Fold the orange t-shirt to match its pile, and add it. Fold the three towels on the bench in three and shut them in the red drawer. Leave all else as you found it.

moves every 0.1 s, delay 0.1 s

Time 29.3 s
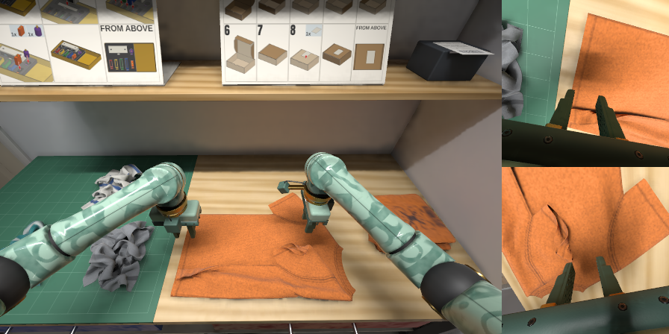C544 R540635334500600500502500600034e583596278 L452635327500600501600500499034e398587279 E500543

Re509511512 Le493511510
Re510510513 Le493510510
Re510509513 Le494509511
Re511507514 L499500499e494509511
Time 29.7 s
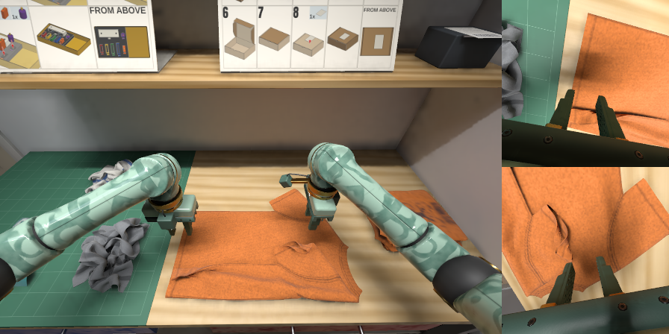C544 R540625331500600500502500600034e587591279 L452625324500600501600500499034e395582280 E500543

Re511506514 Le494508511
R500500500e510504512 Le495507510
Re508503511 L500500500e496505509
Re506503509 Le497504508
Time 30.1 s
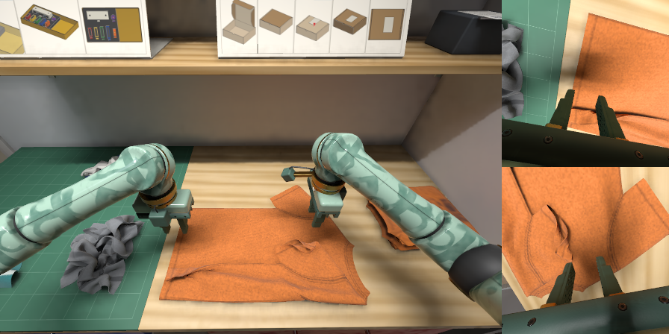C544 R540618327500600500501500600034e591585281 L452618321500600501600500499034e393577281 E500543

R500501499e505503507 L500501499e498504506
Re504502505 L500501499e499503504
hold
hold
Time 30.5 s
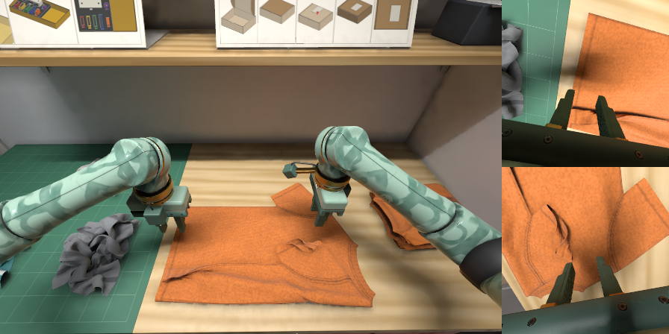C544 R540613325500600500502500600034e593581282 L452613319500600501600500499034e392574281 E500543

hold
R499501508e497498504 L500501506
R499501518e494494509 L500501514
R499502529e490491513 L500503522
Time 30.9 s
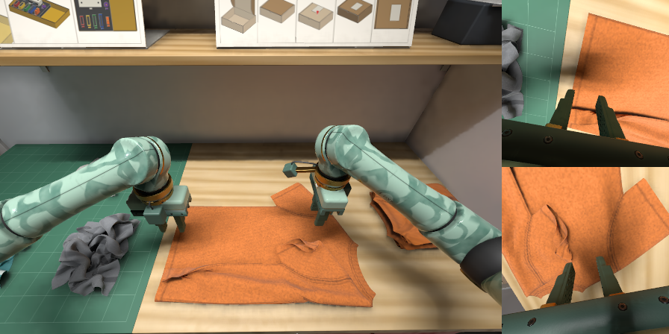C543 R540613327500600500502500600034e593581283 L452613320500600501600500499034e392574282 E500543

R499504536e483493513 L500504526
R499506538 L499506528500500500500
R499507537 L500508528
R499509536502499501500 L500510527
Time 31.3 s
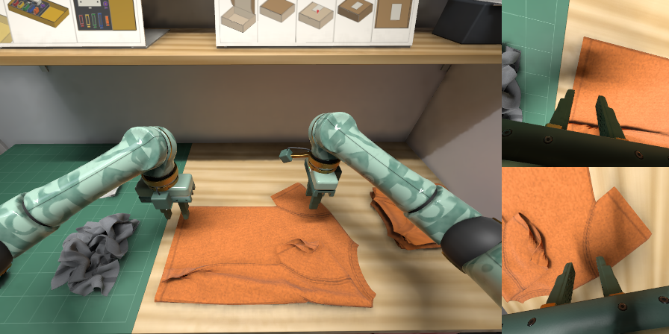C544 R540615341500600499501501600034e586578288 L452615330500600500600500499034e398575285 E500543

R499511534 L500511526
R500514532 L500513524
R500516531 L499516522
R500519527 L499519520
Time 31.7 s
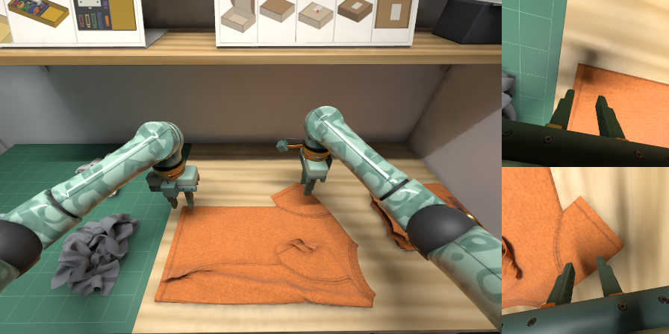C544 R539620355500600499500501600034e574576293 L452620341500600499600500499034e405577288 E500543

R500520522 L499520517e517511501
R500517516 L500517512
R500512511 L500513507
L500506504
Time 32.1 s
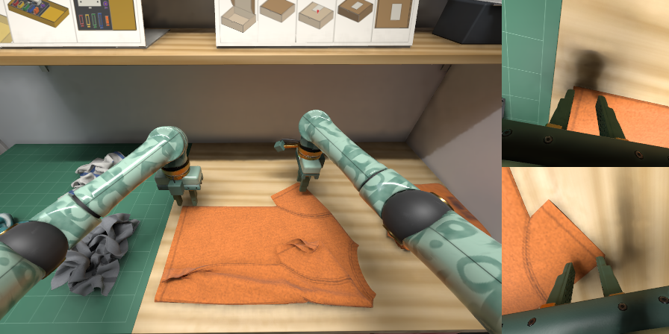C544 R540628365500600499500501600034e562571297 L452628349500600499600500499034e413581289 E500543

R500501502
R500500500
hold
hold
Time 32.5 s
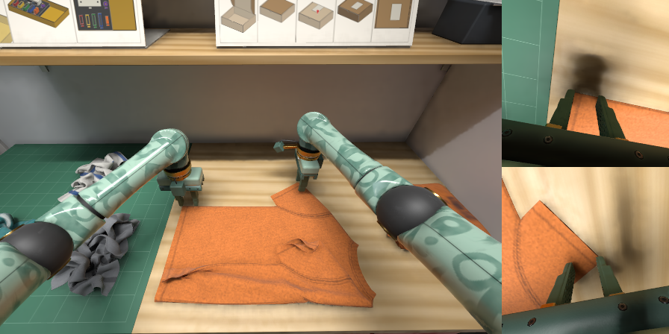C544 R539629366500600500500500600034e562570297 L452629350500600500600500499034e413581289 E500543

R500502499 L500502499
R500504498500501500500 L501504498
R500506498 L501505498
R501505498 L501505498
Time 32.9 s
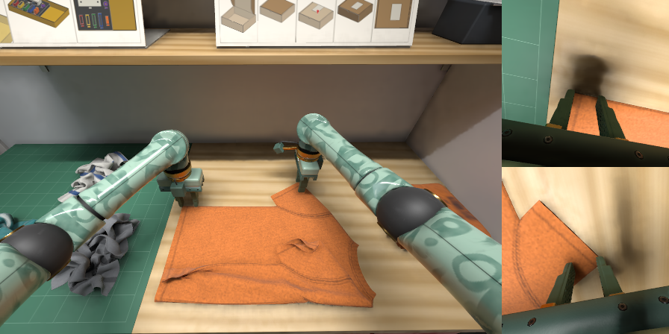C544 R539630366500600500501500600034e562571297 L452630349500600500600500499034e413582289 E500543

R500503498
L500501499
hold
hold
hold
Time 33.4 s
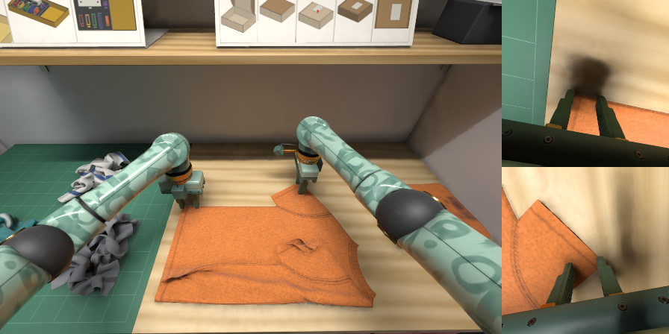C544 R539632365500600500501500600034e562572297 L452632349500600500600500499034e413582288 E500543

hold
R500499499
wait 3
L500500499
R500501500 L500501499
R500502500 L500502499
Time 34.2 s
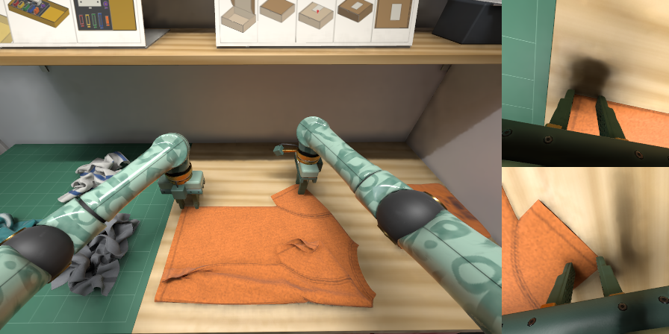C544 R539632365500600500501500600034e562572297 L452632349500600500600500499034e413582288 E500543

R500503499 L500503499
R500503499
hold
hold
hold
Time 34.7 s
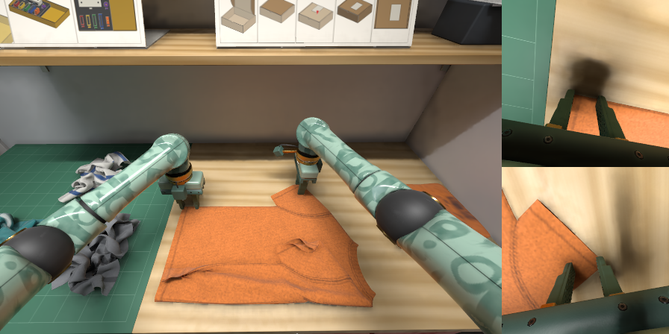C543 R539632366500600500501500600034e562572297 L452632349500600500600500499034e413583288 E500543

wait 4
R500503499500500500496 L500503500500500500496
hold
R501503499500500499496 L500502499500500500496
hold
R500503500500500500496 L501503500500500499496
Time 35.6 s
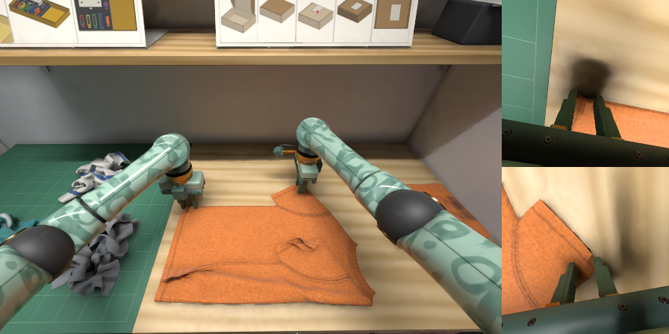C543 R539632366500600500501500600026e562572297 L452632349499600500600501499026e413583289 E500543

hold
R500502500500500500496 L500503499500500500496
hold
R501503499500500500496 L500502500500500500496
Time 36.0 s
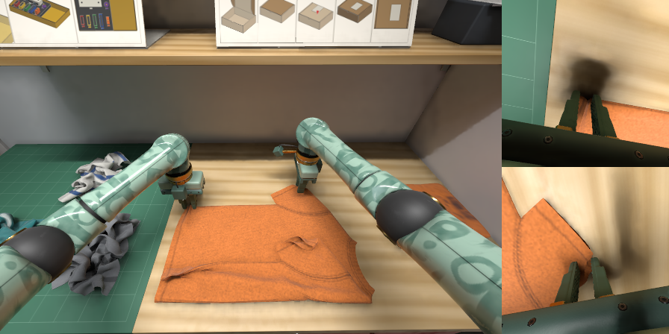C543 R539632366500600501501499600019e562572297 L452632349500600500600500499019e413583288 E500543

hold
R501503499499500500496 L501503500500500500496
hold
R500503500500500500497 L500503499500500500497
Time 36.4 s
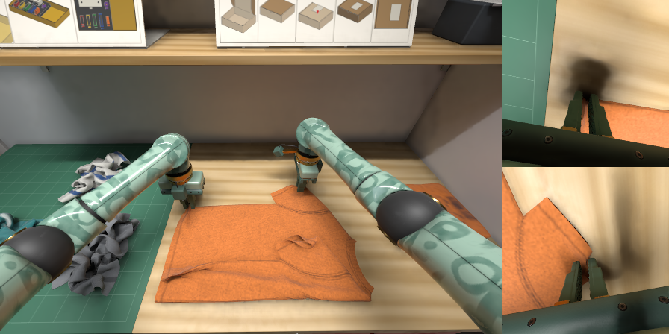C543 R539632366500600500501500600011e562572297 L452632349500600500600500499011e413583288 E500543

hold
R500503499500501500497 L500502500500500499497
hold
L500503500
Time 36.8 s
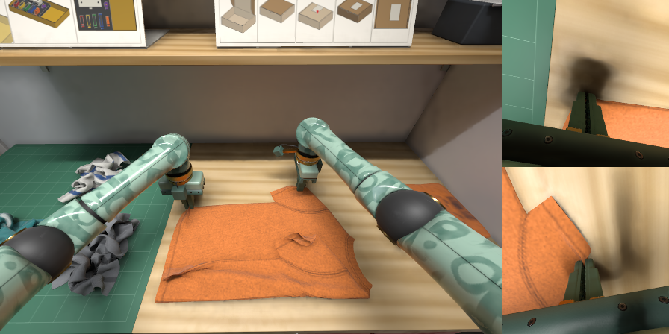C543 R539632366500600500501500600004e562572297 L452632349500600500600500499003e413583288 E500543

hold
hold
L500503500500500500506
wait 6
L500502500
hold
L500503500
hold
hold
R501497498501499499500 L500500499502500500500
R500490497503499499500 L500497498504500500500
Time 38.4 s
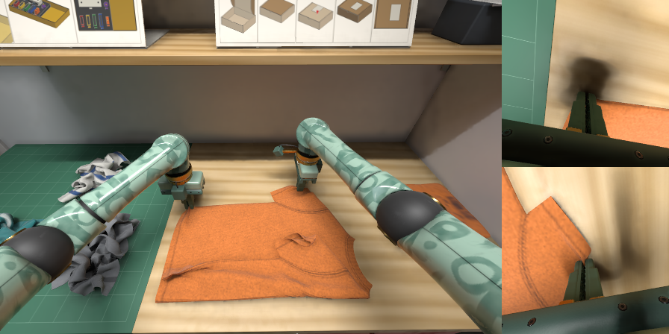C543 R539632366500600501502499600004e562572297 L452632349500600500600500499004e413583288 E500543

R500481495505500500500 L500493498506500500500
R500476491506500500500 L500489496507500500500
R500476488507499500500 L500489495508500500500
R500478486507499500500 L500490494508500500500
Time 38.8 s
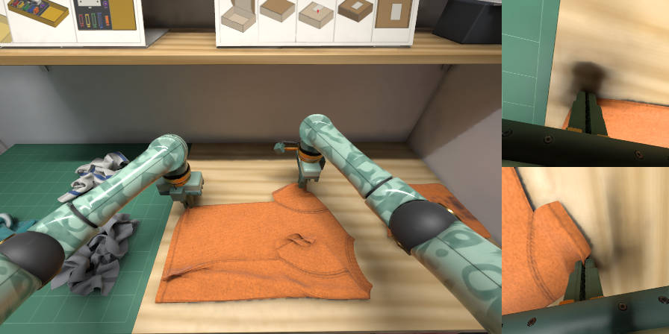C544 R539625363501600508501492600004e570577293 L452629348500600508600500499004e409583286 E500543

R500480483506500500500 L500490493507500500500
R500481480506500500500 L500491492507500500500
R500484478506500500500 L501493491507500500500
R499487476506500500500 L500494491507500500500
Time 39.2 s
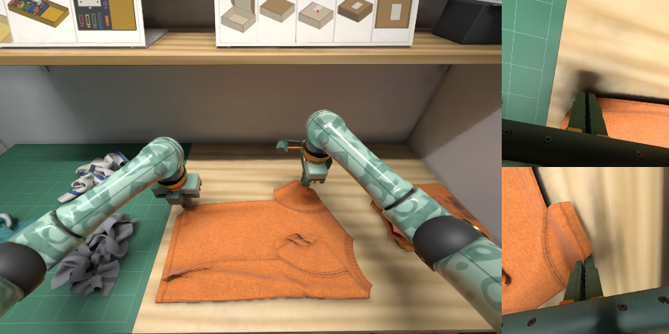C544 R539617357501598519501481598004e579581288 L452625345500598520600500499004e404584282 E500543

R499489475506500500500 L500495491507500500500
R500491474506500500500 L500495490507500500500
R500492474505500500500 L500496489507500500500
R500493474505500500500 L500496490507500500500
